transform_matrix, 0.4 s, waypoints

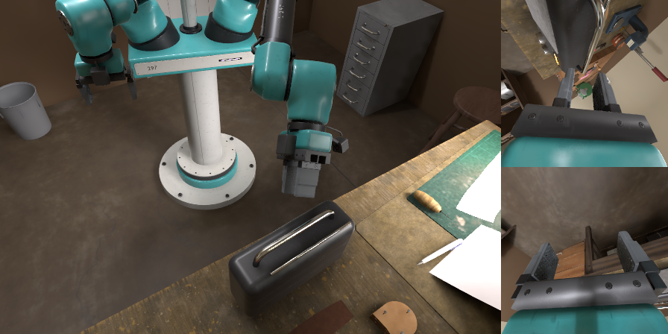R 545 -238 210, 0 0 -100, 0 100 0, 94. L 932 109 232, 70 -28 -66, 72 27 64, 31. Camera 1276 -64 721, -64 16 -75, 22 98 1
right matrix: -1.000 0.000 0.000 0.545 0.000 1.000 0.001 -0.238 0.000 0.001 -1.000 0.210; gripper: 0.094
left matrix: 0.002 0.719 0.695 0.932 0.923 0.265 -0.277 0.109 -0.384 0.643 -0.663 0.232; gripper: 0.031

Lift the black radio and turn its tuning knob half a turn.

right matrix: -1.000 0.000 0.000 0.556 0.000 1.000 0.001 -0.232 0.000 0.001 -1.000 0.207; gripper: 0.086
left matrix: 0.001 0.719 0.695 0.937 0.923 0.266 -0.277 0.109 -0.384 0.642 -0.664 0.227
